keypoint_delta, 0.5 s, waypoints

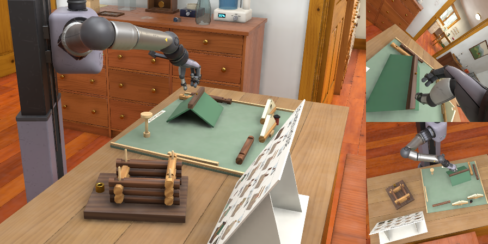R 31 501 1545, 7 100 5, 71 -8 69, 26, tips 13 20 105, 20 59 105, 5 59 106, -9 34 55. Base. Camera 643, 1 38 92, 100 -2 0

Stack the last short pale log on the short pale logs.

R518522678509502503491497527t500500500i500500500r500500500 B500500500
